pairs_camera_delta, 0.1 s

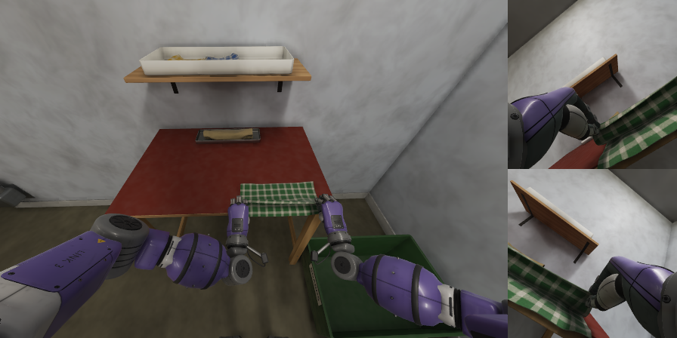R 238 119 629, -2 -25 97, -1 -97 -25, 0, tips 14 39 125, 18 50 125, 4 49 126, -12 47 122. L -40 125 621, -3 -25 97, 2 97 25, 0, tips 15 -44 124, 22 -51 125, 4 -51 126, -13 -47 122. Base. Head 0 46. Camera 581, 0 -70 -72

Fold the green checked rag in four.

R: position x=+1 y=+18 z=+3 rotation rx=+4.0 ry=+0.0 rz=+0.0 thumb thumb_x=+4 thumb_y=+26 thumb_z=-11 index index_x=+1 index_y=-14 index_z=-6 middle middle_x=+1 middle_y=-8 middle_z=-4 ring ring_x=+0 ring_y=+0 ring_z=+0 | L: position x=+0 y=+20 z=+3 rotation rx=+4.0 ry=+0.0 rz=+0.0 thumb thumb_x=+2 thumb_y=-22 thumb_z=-10 index index_x=-2 index_y=+12 index_z=-5 middle middle_x=+1 middle_y=+8 middle_z=-4 ring ring_x=+0 ring_y=-1 ring_z=+0
